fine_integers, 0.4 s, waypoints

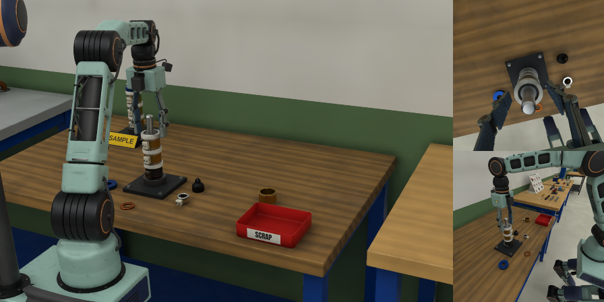R 549 161 185, 0 0 -100, -2 -100 0, 75. Base. Camera -904 -821 818, 82 42 -38, 44 -90 -4
54912,16147,18527,-31412,390,42,7516,0,0,0

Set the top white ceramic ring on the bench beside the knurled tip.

54881,16172,18572,-31469,349,-13,5212,6,-25,-1
